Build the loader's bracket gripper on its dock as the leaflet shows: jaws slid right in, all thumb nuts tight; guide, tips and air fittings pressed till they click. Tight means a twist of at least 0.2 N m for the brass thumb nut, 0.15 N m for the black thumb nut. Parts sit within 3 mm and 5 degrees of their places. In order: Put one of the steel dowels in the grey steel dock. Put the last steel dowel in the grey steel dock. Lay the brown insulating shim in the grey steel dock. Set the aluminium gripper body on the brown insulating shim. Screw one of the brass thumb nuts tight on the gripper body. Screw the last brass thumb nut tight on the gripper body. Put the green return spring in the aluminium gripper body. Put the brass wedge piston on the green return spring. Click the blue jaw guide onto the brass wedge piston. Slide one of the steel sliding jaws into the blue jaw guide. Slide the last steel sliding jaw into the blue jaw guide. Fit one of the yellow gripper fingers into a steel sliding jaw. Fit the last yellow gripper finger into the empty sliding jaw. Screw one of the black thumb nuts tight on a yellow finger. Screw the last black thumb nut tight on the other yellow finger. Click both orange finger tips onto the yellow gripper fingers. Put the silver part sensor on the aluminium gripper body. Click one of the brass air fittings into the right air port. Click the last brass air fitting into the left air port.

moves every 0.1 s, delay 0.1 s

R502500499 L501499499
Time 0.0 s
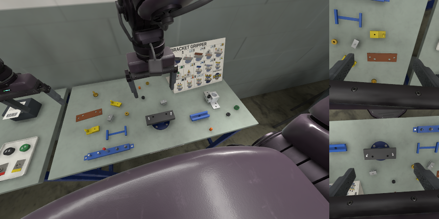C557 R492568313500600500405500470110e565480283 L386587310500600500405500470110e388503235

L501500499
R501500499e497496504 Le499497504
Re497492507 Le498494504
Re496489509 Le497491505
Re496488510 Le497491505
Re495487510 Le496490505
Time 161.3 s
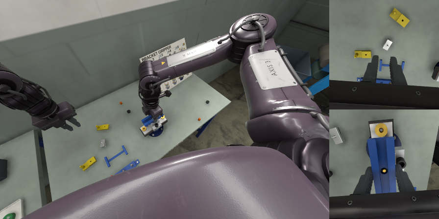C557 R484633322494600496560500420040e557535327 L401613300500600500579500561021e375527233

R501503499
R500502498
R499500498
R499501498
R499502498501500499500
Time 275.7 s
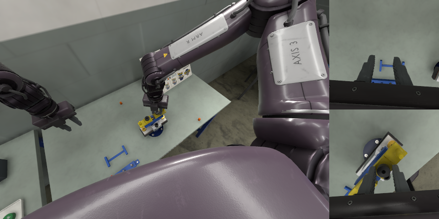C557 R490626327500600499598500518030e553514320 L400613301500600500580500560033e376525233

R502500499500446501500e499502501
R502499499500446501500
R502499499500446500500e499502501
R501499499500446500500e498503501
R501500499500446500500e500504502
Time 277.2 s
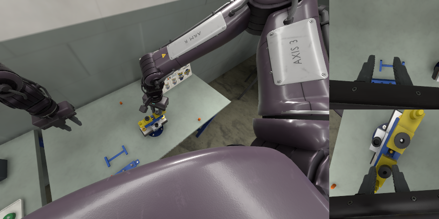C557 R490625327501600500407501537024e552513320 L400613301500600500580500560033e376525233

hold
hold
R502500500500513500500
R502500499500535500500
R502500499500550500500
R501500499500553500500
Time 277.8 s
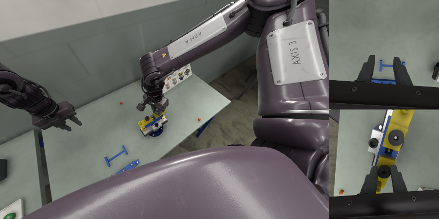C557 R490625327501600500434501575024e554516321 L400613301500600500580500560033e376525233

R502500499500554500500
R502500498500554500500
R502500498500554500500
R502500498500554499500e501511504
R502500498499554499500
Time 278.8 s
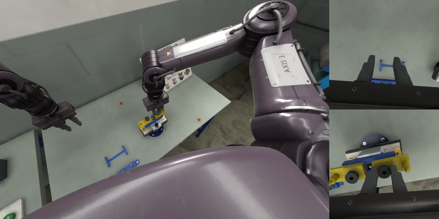C557 R490626327499600500598501521024e560530326 L400614301500600500580500560033e376525233

R501499498500554500500
R501499498500554500500e498499500
R501499498499554500500e497498500
R502499498499554500500
R502499498499555500500e498500500
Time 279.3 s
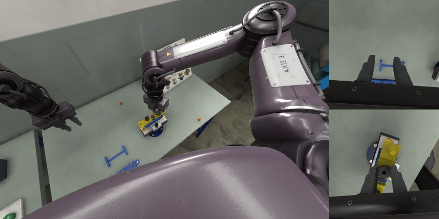C557 R490626327499600501575501434024e560530326 L400614301500600500580500560033e376525233

R502499498499555500500
R501499498499555499500e495500500
R501499498499555500500e495497499
R501499499500556500500
R502499499500556500500e498499500
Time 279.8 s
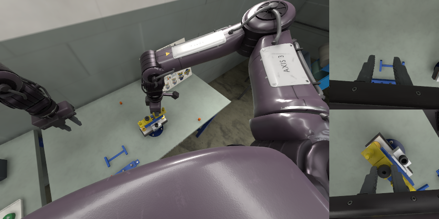C557 R490625327500600501481501402024e559529326 L400613301500600500580500560033e376525233

R502499499500556500500
R502499499500557500500e500506502
R501499500500544501500
R501500500500521500500
R501500500500507500500
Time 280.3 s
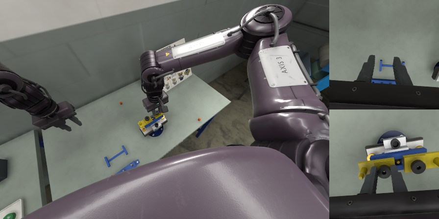C557 R490626327500600500412500453024e559531326 L400614301500600500580500560033e376525233

hold
hold
R502500500500501500510
hold
hold
hold
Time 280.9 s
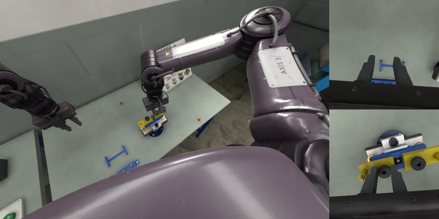C557 R490626327501600500411500455032e560531327 L400614301500600500580500560033e376525234

R501499499
hold
hold
hold
hold
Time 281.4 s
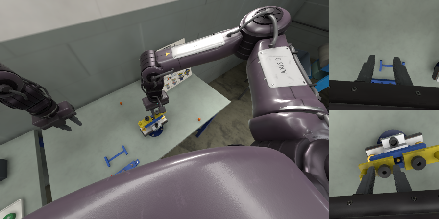C557 R490626327501600500411501455033e559531326 L400614301500600500580500560033e376525233

R502490499
R502480498500499500500e501482495
R506477491500492500500e503475492
R510483482500484500497e508481493
R514502476500477501500
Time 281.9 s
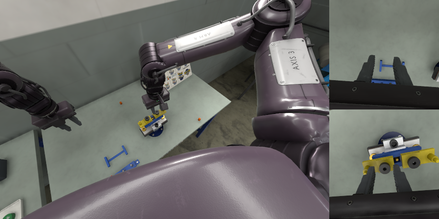C557 R493617322500600501420500441033e562523324 L400613301500600500580500560033e376525233

R517522473500472500500
R517535473500472500500
R515540474500474500500e497516506
R514542474500474500500e493516506
R514541474500474500500
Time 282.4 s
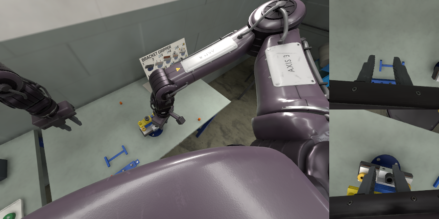C557 R501638307500600500460501408030e562530326 L400613301500600500580500560033e376525233

R514537476500477500500
R512532480500481501500
R508525486500487501500
R505517492500492500500
R503509496
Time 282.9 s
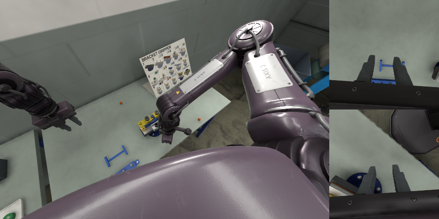C557 R505652300500600500486500401030e558540328 L400613301500600500580500560033e376525233

hold
hold
hold
B501497500
R501499500 B504489500
B508478500
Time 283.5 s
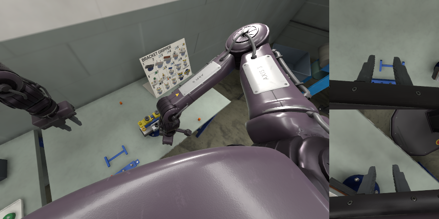C557 R506653300500600501487501401030e560540329 L400613301501600500580499560033e377525235

B511466500
B515456499
B518449499
B519444499
B520441500
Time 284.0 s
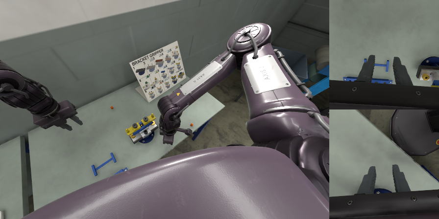C557 R506653300500600500486500401030e562540330 L401613301500600500580500560033e379525236

B520442500
B519445499
B518449499
B515456499
B512465500
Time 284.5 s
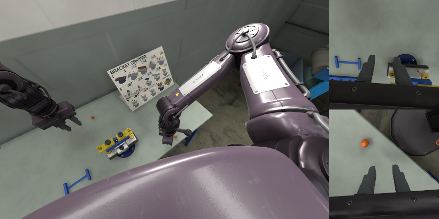C557 R505653299500600500487500401030e559540329 L400613301500600500580500560033e377525234

B508475500
B505487500
hold
hold
hold
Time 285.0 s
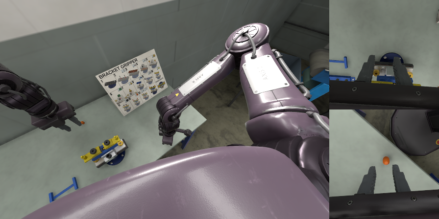C557 R505653299500600500487500401030e557540327 L399613300500600500580500560033e375525232

hold
hold
hold
hold
hold
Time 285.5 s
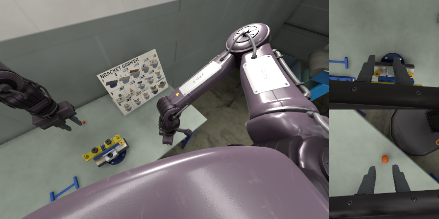C557 R505653300500600500487500401030e558540328 L400613301500600500580500560033e375525233

hold
R502504499500492500500 L495506504500496500500
R504508500500485500500 L490514510500492500496
R504511500500483500500e500508501 L483522517500489500500
R503511500500484500500e503516501 L478528521500485500500
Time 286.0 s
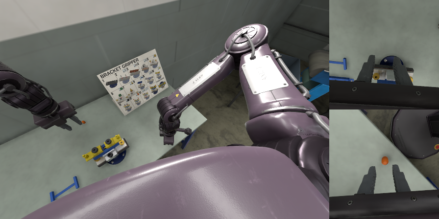C557 R506655300500600500501500400030e558542329 L396618304501600500575500567033e376527238

R502509500500491500500 L475531523501483501500
R501505499 L473532524501482501500e503522524
L473532525501482500500e504527526
L473534524501482500500e507528528
L473533524501482501500
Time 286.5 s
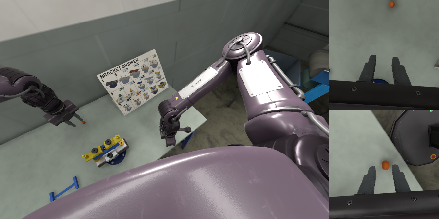C557 R507659300500600500513500401030e559545328 L381636318501600500549500587029e378538251

L474533524500482501500
L475532524500483501500
L477529522501484501500
L482524517501487500500
L488518511501492500500
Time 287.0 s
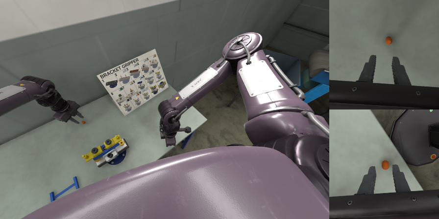C557 R507659299500600500512500401030e559545328 L366655331501600500517500599029e388552267

L495510505501496501500
L500504500
hold
hold
hold
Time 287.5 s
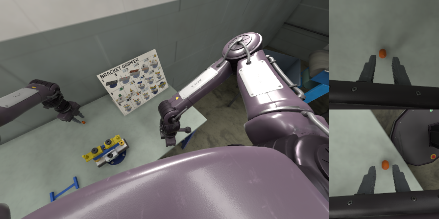C557 R507659299500600500513500401030e559545328 L365659333500600500513500599029e390555269

hold
L501499499
R501503499 L501503498
R499511498500499501500e500511500 L500510496
R499516497e503521499 L500515496
R500517498e504522499 L501516497
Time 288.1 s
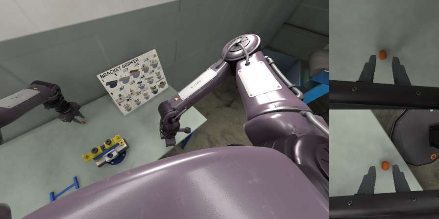C557 R506662299500600500513500401030e559550328 L364662332500600500513500599029e391558270

R501514499 L502512499
R501508499 L502507499
R501503499 L501502498
hold
hold
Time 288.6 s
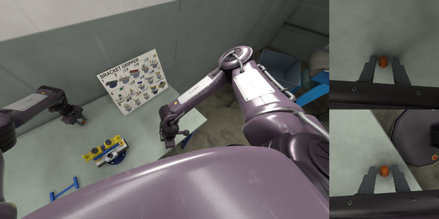C557 R506667299500600500513500401030e559554328 L364667332500600500513500599029e393561271

hold
R501499500500500500470 L502499499500500500470
hold
hold
R501500499
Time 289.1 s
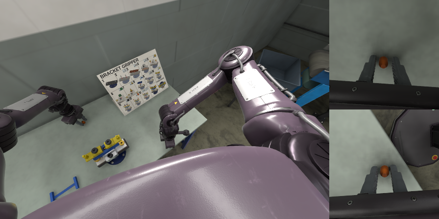C557 R506667299500600500513500401016e559554328 L364668332500600500513500599029e393561271

hold
hold
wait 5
L502498498
L504497498
hold
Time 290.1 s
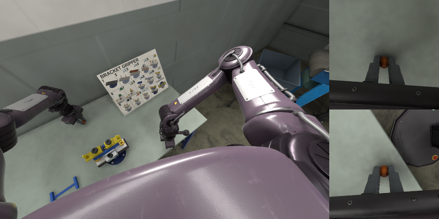C557 R506667299500600500513500401015e559554328 L364667332500600500513500599015e393561271

L503498498
hold
hold
R501498499 L502497498
R502495500 L502493498
R503484502 L505483498
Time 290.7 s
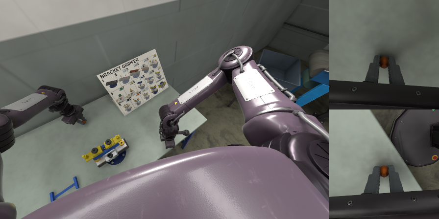C557 R506667299500600500513500401015e560554328 L365666332500600500513500599015e392560270

R506473505 L511474498
R514466514 L524468498500499500500
R522464524 L537468498
R527464529e539469488 L544470499499499500500
R529466531e539473484 L546472500499499500500
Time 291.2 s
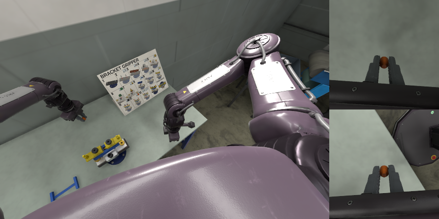C557 R515649309499600500513500401015e576540325 L379651332500600500512500599015e386549264

R528466532e541485481 L547473499500499500500e502485500
R528466532e540494479 L546474499500498500500
R529466532e533494479 L546473499
R528467531e526488480 L546473499500499499500
R528466531e520486482 L546473499500499499500e512483510
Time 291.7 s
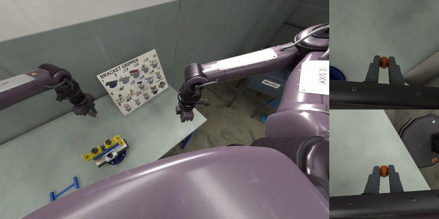C557 R528631325499600500513500401015e597533312 L402637332499600501510499600015e386541264

R527466531 L546474499e515479514
R526468530 L546473499500499500500e517477514
R525471528 L546473498499498500500e519479515
R519480521 L545473499e522477515
R513490514 L545474499500499500500e523479514
